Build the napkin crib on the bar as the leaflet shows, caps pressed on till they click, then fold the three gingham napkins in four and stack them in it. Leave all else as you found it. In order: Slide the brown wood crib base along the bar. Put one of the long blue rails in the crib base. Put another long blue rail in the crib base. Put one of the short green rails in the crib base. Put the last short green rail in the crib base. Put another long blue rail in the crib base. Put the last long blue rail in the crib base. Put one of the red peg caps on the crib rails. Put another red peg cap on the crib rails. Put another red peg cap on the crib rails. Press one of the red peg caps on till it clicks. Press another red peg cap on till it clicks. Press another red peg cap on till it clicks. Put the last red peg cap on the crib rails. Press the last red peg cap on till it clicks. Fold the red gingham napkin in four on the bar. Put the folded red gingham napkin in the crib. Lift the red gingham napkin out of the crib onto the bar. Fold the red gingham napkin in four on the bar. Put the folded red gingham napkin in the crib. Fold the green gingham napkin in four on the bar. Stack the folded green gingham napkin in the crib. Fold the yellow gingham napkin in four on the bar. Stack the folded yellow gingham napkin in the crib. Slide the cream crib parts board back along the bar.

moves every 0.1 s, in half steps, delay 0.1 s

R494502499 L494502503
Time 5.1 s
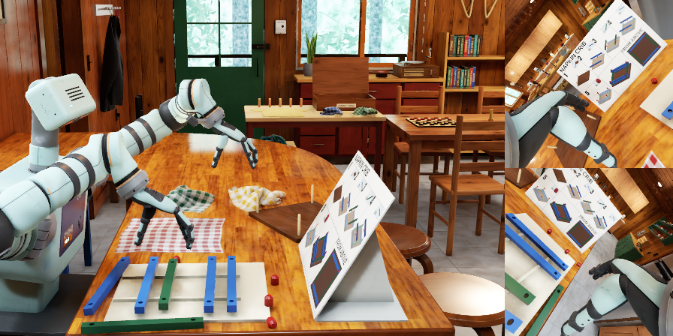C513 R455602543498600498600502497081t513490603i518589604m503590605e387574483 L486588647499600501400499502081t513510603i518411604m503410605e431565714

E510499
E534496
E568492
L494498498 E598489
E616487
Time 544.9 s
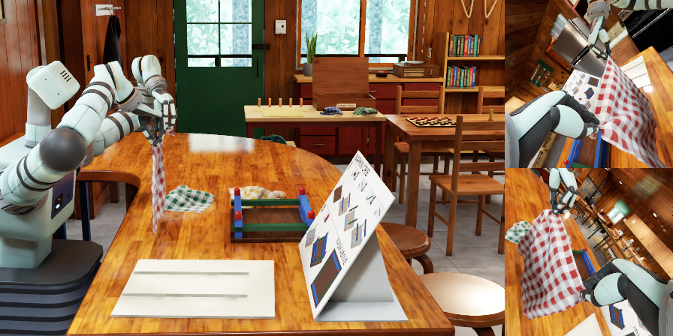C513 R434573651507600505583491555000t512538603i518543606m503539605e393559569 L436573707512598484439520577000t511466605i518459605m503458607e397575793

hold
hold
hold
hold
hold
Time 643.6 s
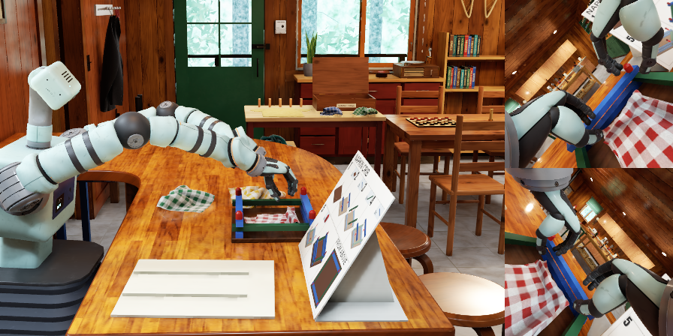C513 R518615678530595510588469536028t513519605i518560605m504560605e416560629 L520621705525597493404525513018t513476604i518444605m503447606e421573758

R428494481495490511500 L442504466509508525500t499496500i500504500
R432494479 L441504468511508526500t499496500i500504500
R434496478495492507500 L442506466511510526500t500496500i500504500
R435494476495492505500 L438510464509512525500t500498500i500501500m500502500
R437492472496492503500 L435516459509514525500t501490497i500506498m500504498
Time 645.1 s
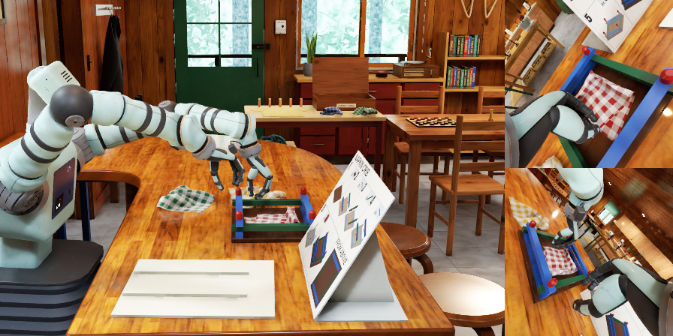C513 R481601649516598509584482551028t513519605i518560605m504560605e393540589 L498623698468595504406467512003t513468604i518452605m503453605e424570745

R461490477498496504500e524528487 L447562471
R470492484e531530494 L451550476
R477496489 L453538476503514504500
R487496494 L457526476
R492498499498500500500
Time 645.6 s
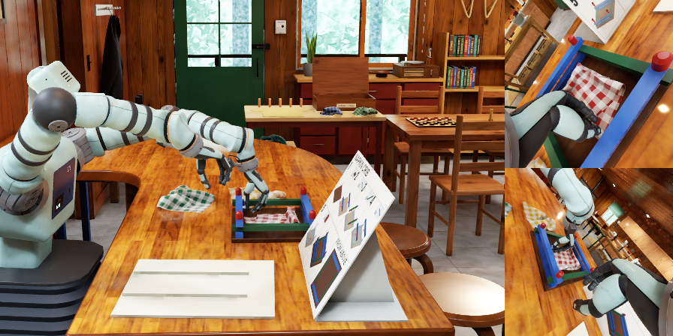C513 R474599644513599509583484554028t513519605i518560605m504560605e386540581 L496632697466594505407466513004t513469605i518452606m503453605e425574746

hold
hold
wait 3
R496502503 L458516479
R498504504
L458516479
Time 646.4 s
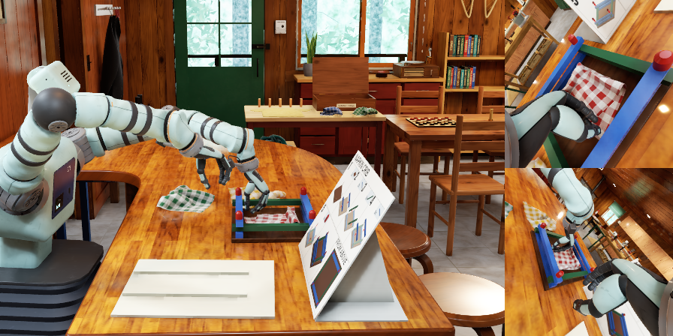C513 R474598644513599508583484554028t513519605i518560605m504560605e386541581 L496632697466594505407466512004t513469605i518453606m503453605e425574746

hold
R492500501
hold
L455520476
L453528476
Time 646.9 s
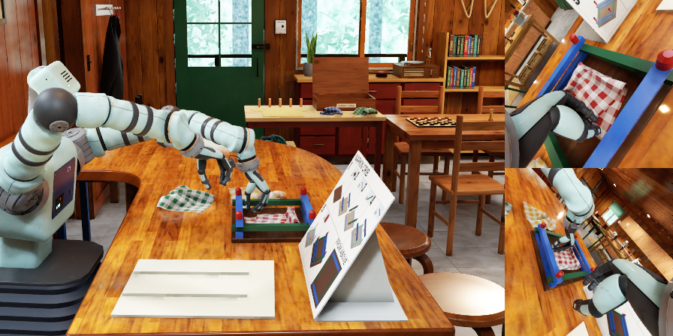C513 R474599644513599508583484554028t513519605i518560605m504560605e386541581 L497632698466594505407466512004t513469605i518453606m503453605e425574746

L453536476501514504500
L453538476
L454534478
hold
hold
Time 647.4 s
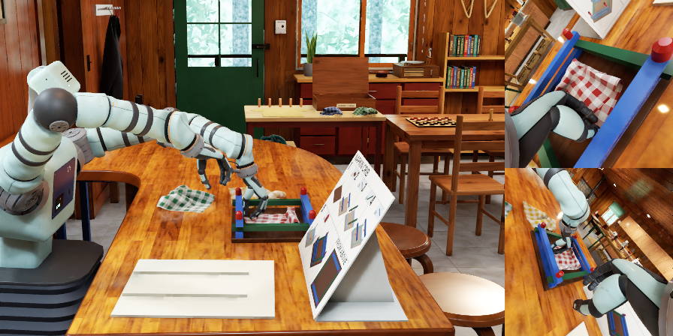C513 R474599644513599508583485554028t513519605i518560605m504560605e386541581 L495637698466594505407466513004t513469605i518453606m503453605e425576748

hold
L458514479
L458516479
hold
L460516479
hold
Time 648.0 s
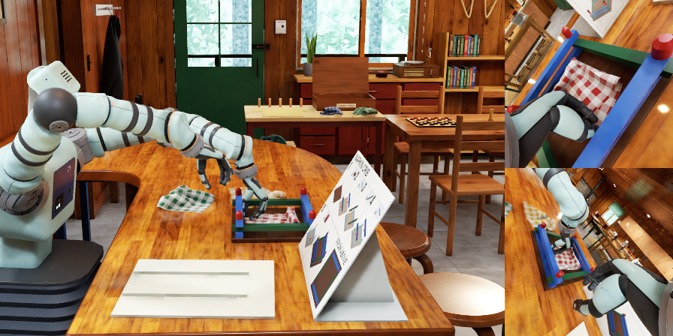C513 R474599644513599508583484554028t513519605i518560605m504560605e386541581 L495638698466594505407466513004t513469605i518453606m503453605e425577748

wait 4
L458514479
L458516481
L460514485
L461514487
L461514487501512504500
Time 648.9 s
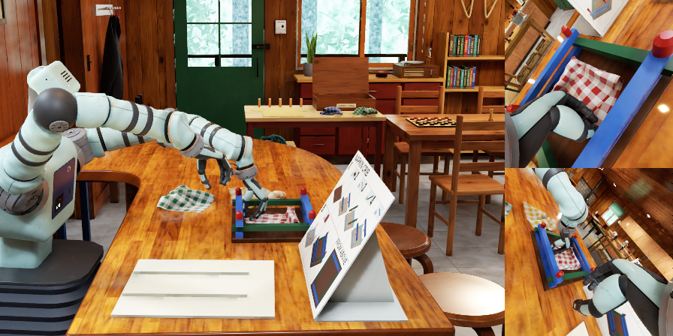C513 R474599644513599508583485554028t513519605i518560605m504560605e386541581 L495638698466594505407466513004t513469605i518453606m503453605e425577748

L461514489
L463514489
L465516490503512504500
L465516490
L463516489
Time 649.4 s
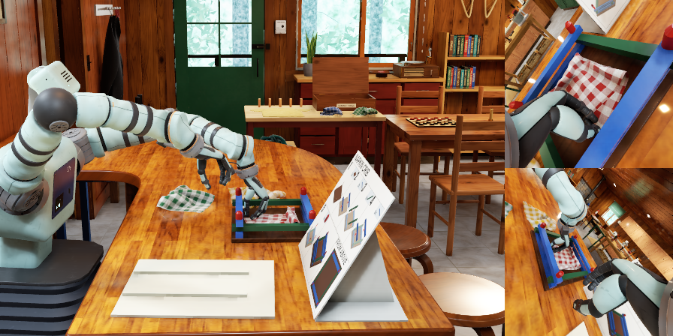C513 R474599644513599508583485554028t513519605i518560605m504560605e386541581 L496638701466594504407466512004t513469605i518453605m503453605e425577750

L463518487
L466516486
L466516486i500498500
L466518484501514504500i500497500
hold
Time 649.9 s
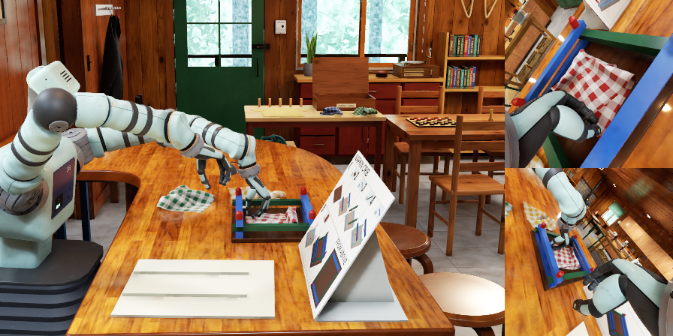C513 R474599644513599508583484554028t513519605i518560605m504560605e387541581 L497639704466594505407466512003t513469605i518454605m503453605e425578751

L461516477m500498501
L461516477503514504500i500496502m500497501
hold
Lm500497501
hold
L459512475i500495502
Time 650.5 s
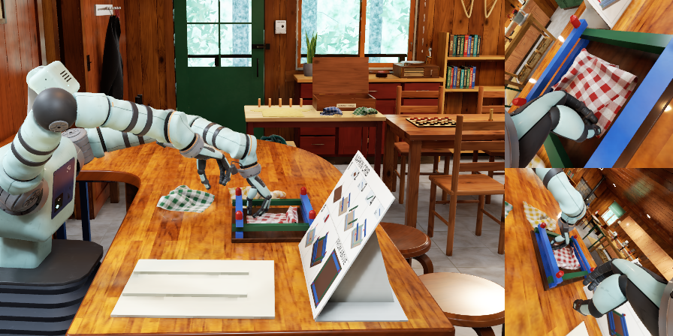C513 R474599644513599508583484554028t513519605i518560605m504560605e387541581 L498639705466594505407466513004t513469605i518454605m503453605e425578751

L461500475
L461484473i500496501
L461468473i500501499m500501500
L459460477504516502500i500503499
L456458484502520498500
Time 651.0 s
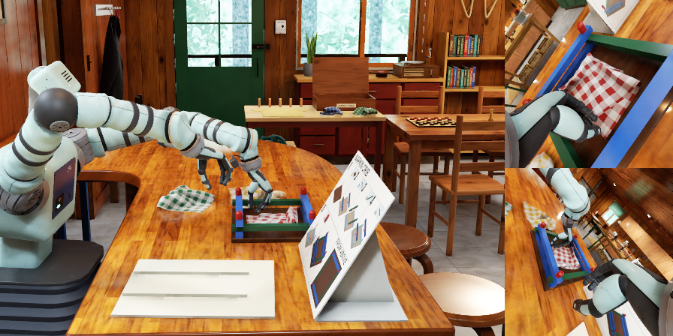C513 R474599644513599508583485554028t513519605i518560605m504560605e386541581 L499632706466594504407466512006t513469605i518450606m503451606e424576751

L455460490502522496500
L456460496503520494500
L460466497501520492500
L463480491
L464492485502516498500
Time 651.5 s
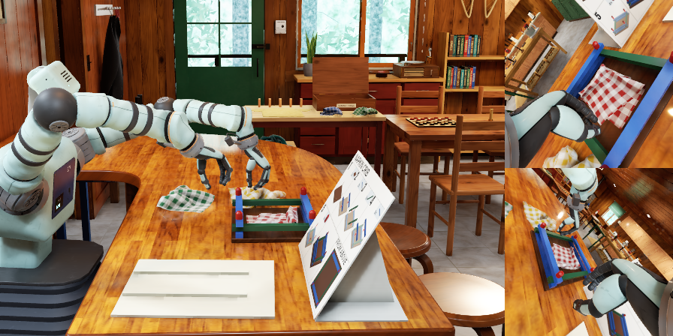C513 R474599644513599508583484554028t513519605i518560605m504560605e386541581 L498617711474597504405474517005t513469605i518452606m504452606e420569758

L466502480
hold
hold
hold
hold
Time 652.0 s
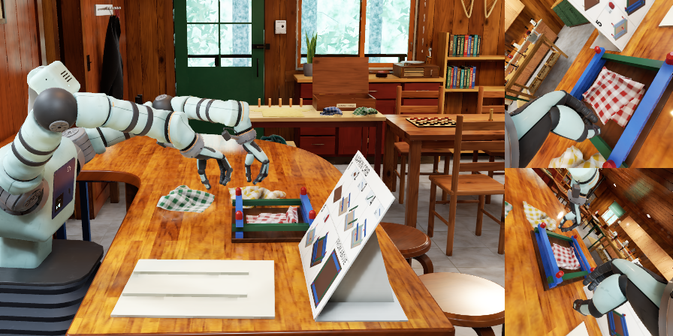C513 R474599644513599508583485554028t513519605i518560605m504560605e387541581 L498615711476597505405476519005t513469605i518452606m504452606e419568760

hold
hold
L469514478504510502500
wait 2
R500504512498494500500t500498500i500501500m500501500 L468508484502514502500t500501500i500499500m500499500
R509508523496488499500t500493500i500507500m500507500 L465504492500518500500t500506500i500494500m500494500
R516514536494484499500t500489500i500511500m500511500 L462504499500522498500t500512500i500488500m500489500
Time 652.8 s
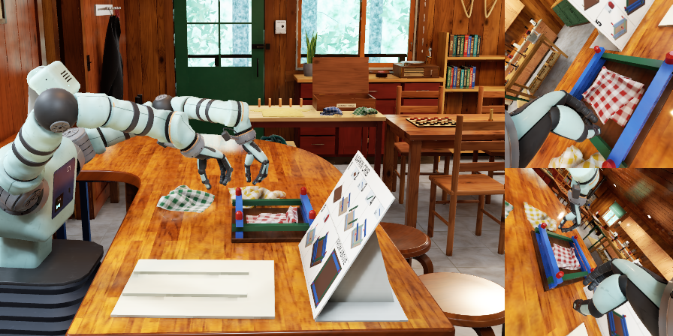C513 R475599645513599508581485556028t513519605i518560605m504560605e388541581 L497614712476597505405476520005t513470605i518452606m504452606e419568760

R521516545492478497500m500509500 L461502503501524496500t500516500i500484500m500486500e514524488
R522516547492476497500 L463500505499524496500t500515500i500485500m500487500e513524490
R523516545494476497500 L463496507499524496500m500490500
R523516545494476497500 L463498507499524496500
R520518547492476497500 L463498507499522496500
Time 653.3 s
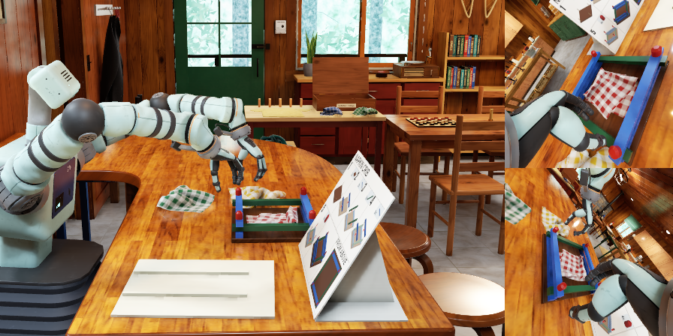C513 R482603656512599505568488572049t513509605i518570605m504570605e400548587 L494612717483598505408482534040t513487605i518434606m503435606e414568770

R516520548492474497500 L465496508499522496500
R512522552492474499500 L467496510499522496500
R510524552492474499500 L468496510497522496500
R505526555492470499500e571598579 L470494510497520496500
R498530560492468499500e568608587 L470496512499520496500
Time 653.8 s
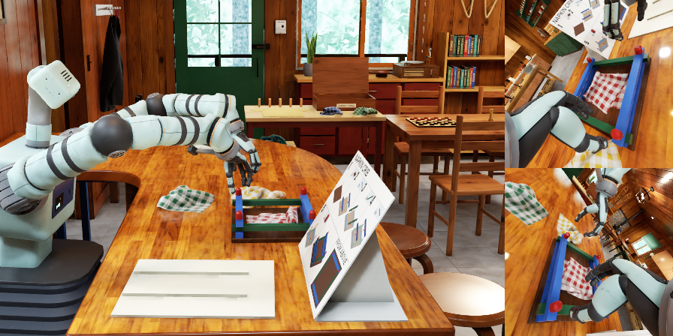C513 R489608669512599501549493587050t513508605i518571605m504571605e413559598 L490610723489599503413489549044t512489605i518432606m503432606e409570779

R492540563492468499500e558606600 L470494512499520494500e522524487
R484552564492470501500e547602607 L472494513499520494500
R474562563492472501500e535594609 L472490515497520494500
R462576558494476501500 L472496515497518496500
R455576551496478499500 L474494513497518496500
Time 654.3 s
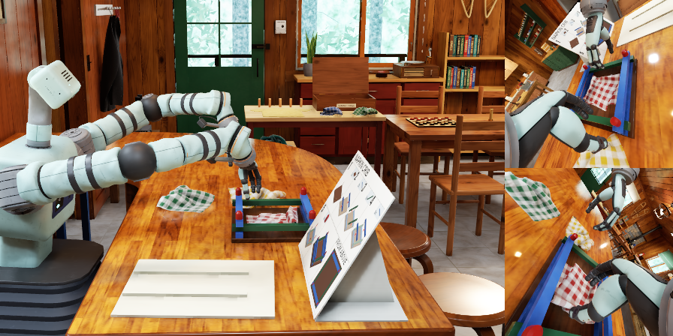C513 R497617681512599498531498595050t513508605i518571605m504571605e423576612 L486607730496600502422496562044t512489605i518432606m503432606e403572787

R448570542 L476494511499518496500
R443560535 L479494507498514498500
R441544533 L483496504498510498500
R439530535 L486498502500508498500
R437518536
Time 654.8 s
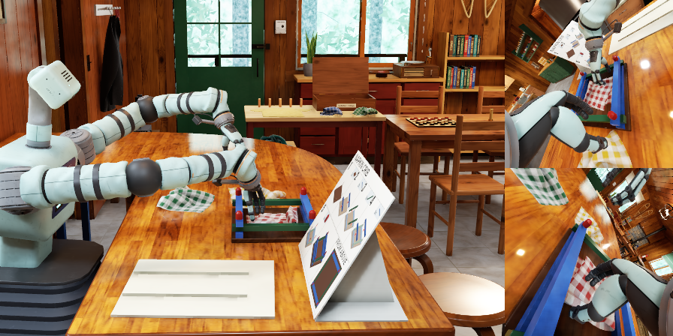C513 R500633683513599498530498595050t513508605i518571605m504571605e425586616 L482606734500600499430501571044t512489605i518432606m503432606e399574791

R437510538498480502500
R437506536
hold
hold
hold
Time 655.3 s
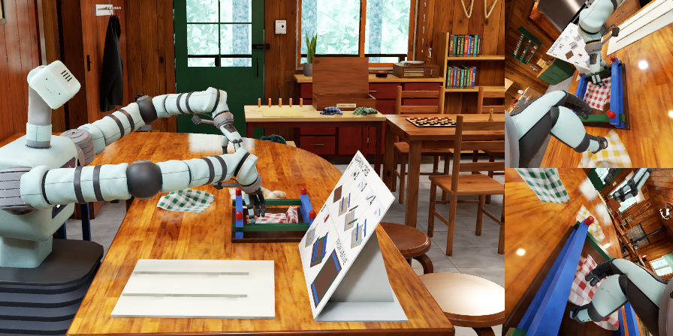C513 R500634683512599498530498595050t513508605i518571605m504571605e425587616 L482606735500600499431500572044t512489605i518432606m503432606e399574792

hold
hold
R433504538 L493500493
hold
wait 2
R436514540 L493500495
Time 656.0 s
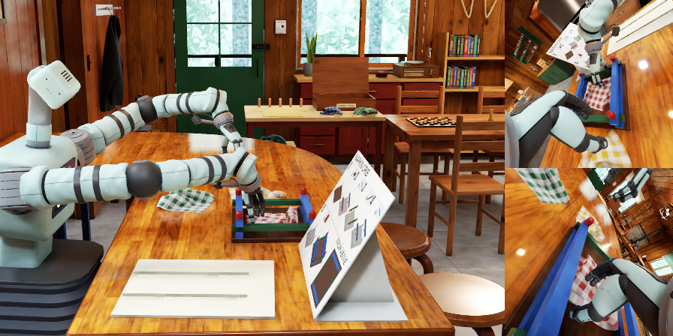C513 R500634683513599498530498595050t513508605i518571605m504571605e425587615 L482606734500600499431500572044t512489605i518432606m503432606e399574792

R436520542
R438524543
R438522543
R436514542
hold
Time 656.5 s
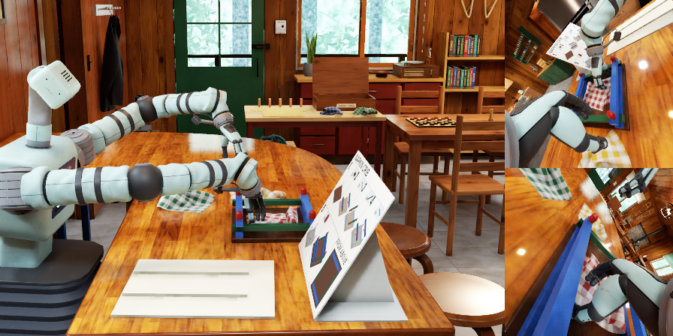C513 R500638684512599497530499595050t513508605i518571605m504571605e425589617 L482606734500600499431500572044t512489605i518432606m503432606e399574792

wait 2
R435508538
R434512540
R434512540500480500500
R434510540
R435508538
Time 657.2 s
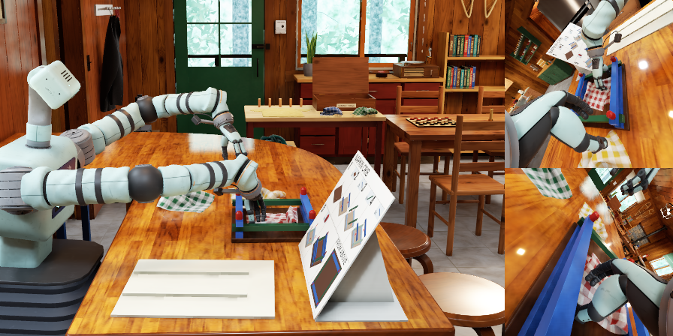C513 R501639684513599498530498595050t513508605i518571605m504571605e426590617 L482606734500600499431500572044t512489605i518432606m503432606e399574791

hold
R434510540
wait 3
Rt500505500i500497500m500497500
Rt500506500i500495500m500495500
Rm500495500
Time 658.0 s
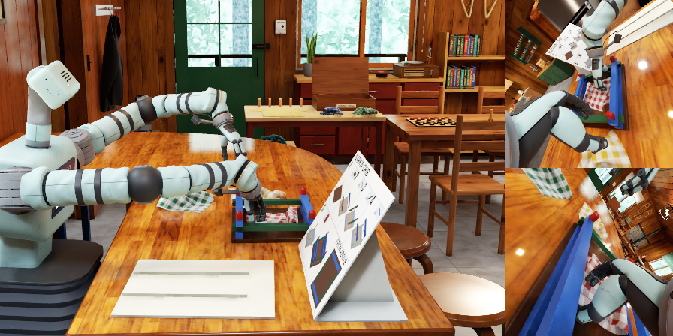C513 R500639684513599498530498595050t513508604i517570605m504570605e426590617 L481606734500600500431500573044t512489605i518432606m503432606e399574791

Rt500505500i501495500m500495500
Rt501505500i501495500m500495500
Rm500495500
Rt501504500i500495500m500495500
R435508536t500504500i500495500m500495500
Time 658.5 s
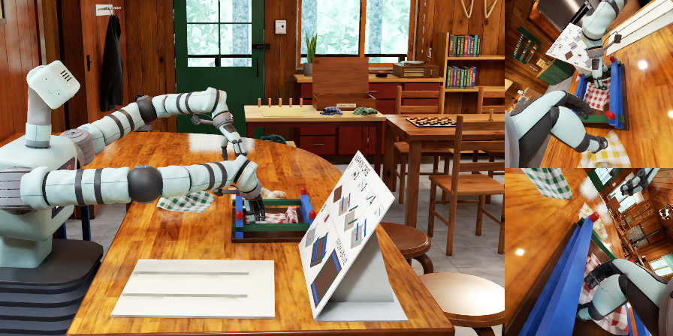C513 R500639684513599498530498595039t512513605i518566605m504562605e426590617 L481606734500600500431500573044t512489605i518432606m503432606e399574791

Rt500505500i500495500m500495500
R437510536i500495500m500495500
Rt500505500i500495500m500495500
Rt500505500i500495500m500495500
R435510538t500505500i500495500m500494500
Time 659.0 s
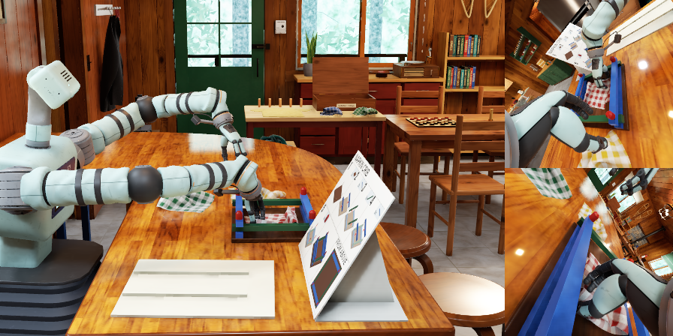C513 R501639684513599499530497595028t512518605i518562605m504555606e426590617 L481606734500600499431500573044t512489605i518432606m503432606e399574791

Rt500505500i500494500m500494500
Rt500505500i500494500m500494500
Rt500505500i500494500m500494500
R435508536t500505500i500494500m500494500
R435510536t500506500i500493500m500494500
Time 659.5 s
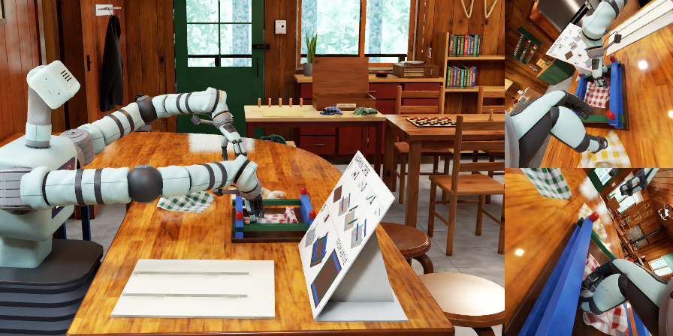C513 R501639684513599499530497595014t512525605i517556606m504547606e426590617 L481606734500600499431500573044t512489605i518432606m503432606e399574791

Rt500506499i500493499m500494499
Rt500506499m500494499
R435510536t500506499i500499499
hold
Rt500506500
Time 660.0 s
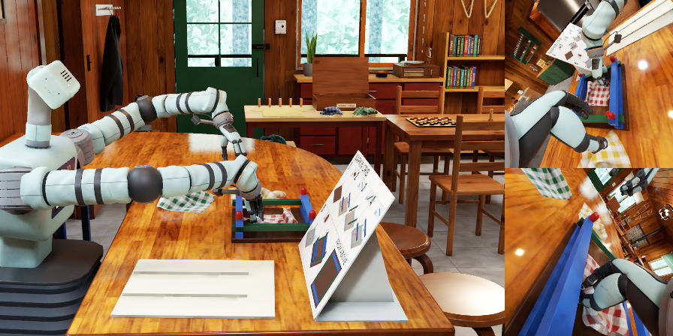C513 R500639684513599499530497595003t512530605i517550605m503540606e426590617 L481606734500600499431500573044t512489605i518432606m503432606e399574791

Rt501506498i500497499m500496498
Rt502517493i500489497m501492496
Rt503527487i499483494m501489494
Rt503528486i499483493m501488493
hold
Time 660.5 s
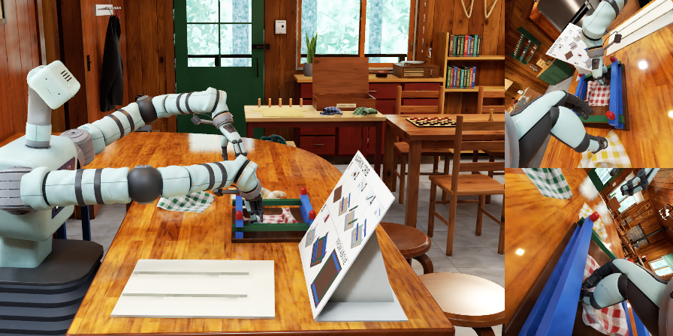C513 R500639684513599498530498595000t513533604i516546604m504540606e426590617 L481606734500600499431500573044t512489605i518432606m503432606e399574791

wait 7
R435506538
hold
R437508538
hold
hold
hold
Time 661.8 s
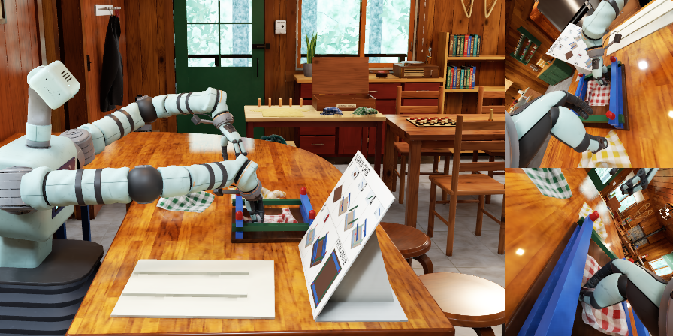C513 R501639684513599498530498595000t513533604i514546604m503540606e426590617 L481606734500600499431500572044t512489605i518432606m503432606e399574791

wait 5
R434510540
hold
hold
R435496538498482500500
R437482536
R437466534498482498500
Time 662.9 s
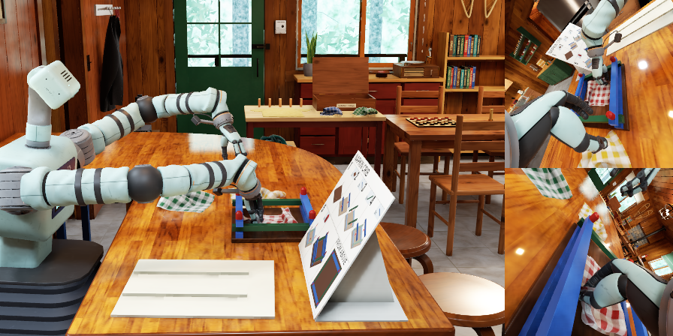C513 R500638684514599498530498595000t513534604i514546604m503540606e425590617 L482606734500600500431500573044t512489605i518432606m503432606e399574791

R435454534499482496500
R433448536497482496500
R435450534497482496500
R435454534497484496500
R436454530497484494500
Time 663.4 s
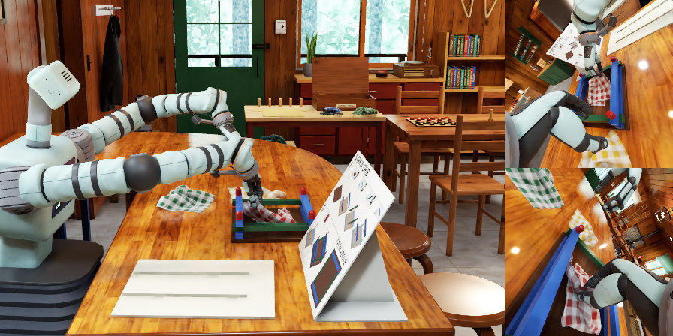C513 R500624684518598498530497595000t513534604i514546604m503540606e424583615 L482606734500600499431500572044t512489605i518432606m503432606e399574792

R438454526497484492500
R440454527497486492500e501494538
R442454525497488492500
R445454521499488492500
R449458520497488492500
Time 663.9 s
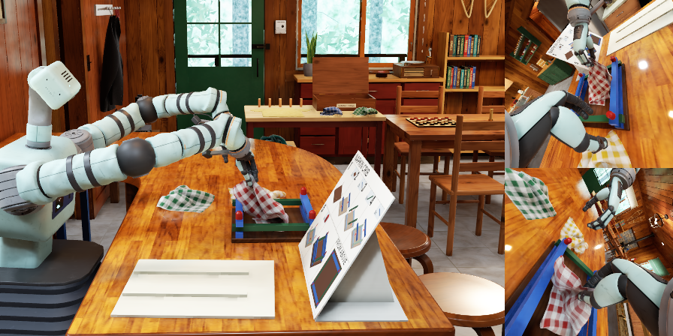C513 R496608685526597498530494595000t513534604i514546604m503540606e422573611 L482606734500600499431500572044t512489605i518432606m503432606e399574791

R451458518497490492500
R454456516497492492500
R454454514497492492500
R452456514497492494500
R450458514497492496500e505500539
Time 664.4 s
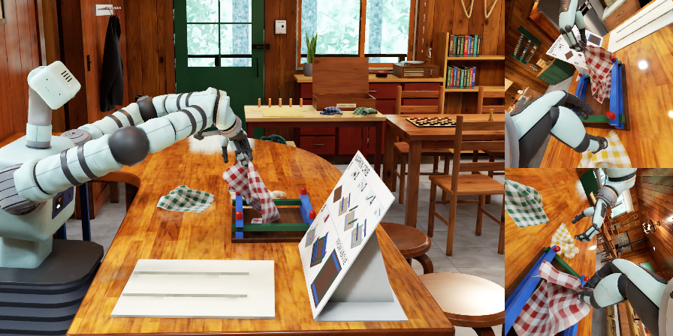C513 R493593685533594499529491595000t513534604i514546604m503540606e419565609 L482606734500600499431500572044t512489605i518432606m503432606e399574791

R450460514497492496500e503498537
R448460514
R446462513498494498500
R448462512498494498500
R452460510496494498500
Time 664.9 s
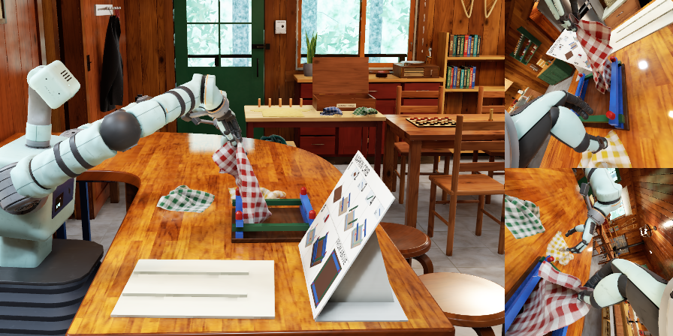C513 R485580687536593499527490596000t514534604i514546604m503540606e414557607 L481606734500600499431500572044t512489605i518432606m503432606e399574791

R455460508
R453460508498496498500
R449464508500494498500
R447470507502494502500
R445476507504494502500
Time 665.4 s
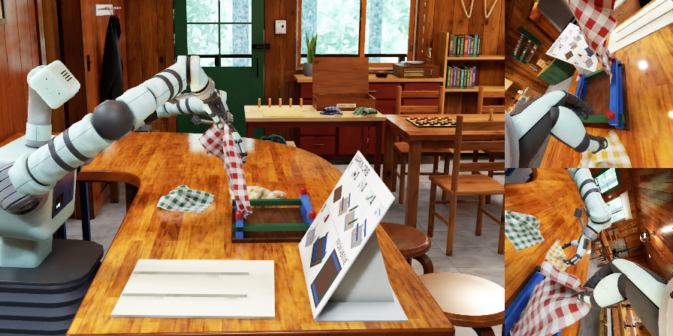C513 R475568688537593500524490596000t514534604i514546604m503540606e410550607 L481606734500600499431500572044t512489605i518432606m503432606e399574791

R442482511506492503500e512512518
R442484511505492505500
R449482508503492504500
R457486505504494502500
R469492502504496502500
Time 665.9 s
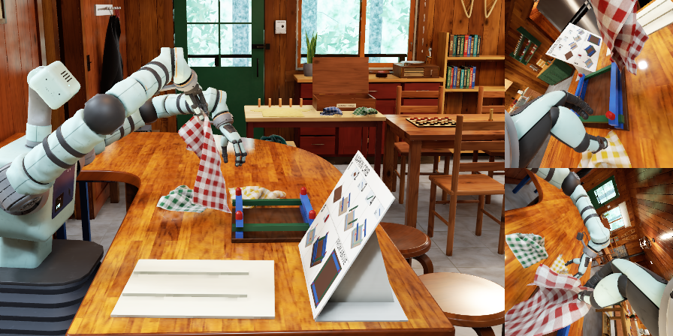C513 R462563692534594506518487598000t514534604i514546604m503540606e406547604 L481606734500600500431500573044t512489605i518432606m503432606e399574791

R478494501
R486496500
hold
hold
hold
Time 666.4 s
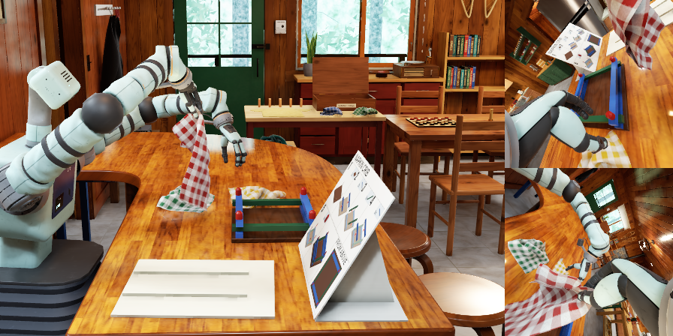C513 R459562692533594508517486598000t514534604i514546604m503540606e405546603 L481606734500600500431500573044t512489605i518432606m503432606e399574791

hold
hold
hold
hold
hold
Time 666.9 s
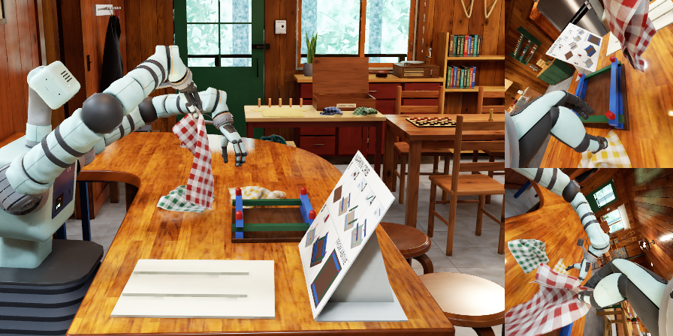C513 R459562692533594508517486598000t514534604i514546604m503540606e405546603 L481606734500600500431500573044t512489605i518432606m503432606e399574791

hold
hold
hold
hold
R495502495
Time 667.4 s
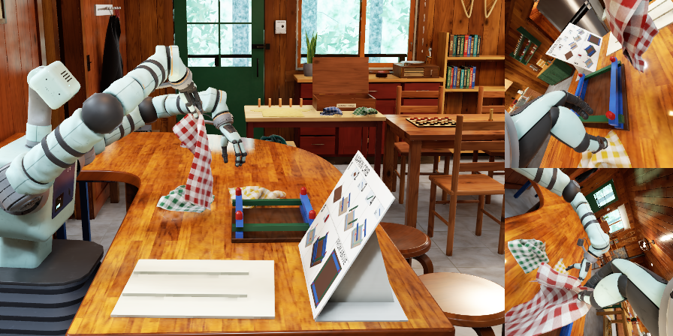C513 R459562692533594508517486598000t514534604i514546604m503540606e405546603 L481606734500600500431500573044t512489605i518432606m503432606e399574791

hold
R494500497
hold
hold
hold
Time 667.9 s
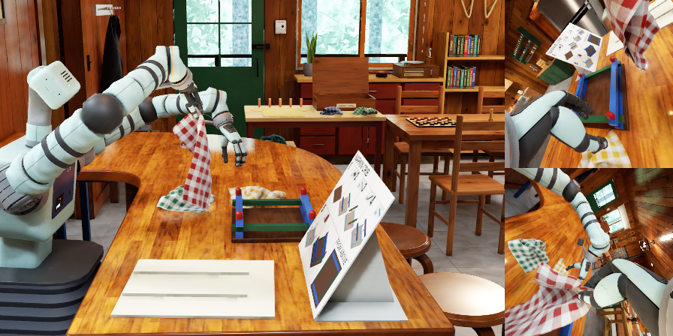C513 R459563692533594508517486598000t514534604i514546604m503540606e405546603 L481606734500600500431500573044t512489605i518432606m503432606e399574791

hold
hold
hold
hold
hold
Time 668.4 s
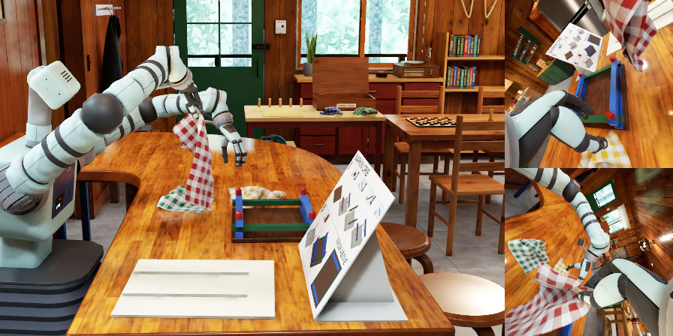C513 R459563692533594508517486598000t514534604i514546604m503540606e405546603 L481606734500600500431500573044t512489605i518432606m503432606e399574791

hold
hold
hold
hold
hold
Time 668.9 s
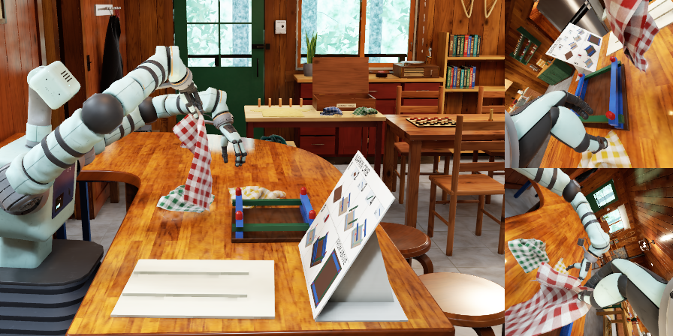C513 R459563692533594508517486598000t514534604i514546604m503540606e405546603 L481606734500600500431500573044t512489605i518432606m503432606e399574791

hold
hold
hold
hold
R502508496500498502500
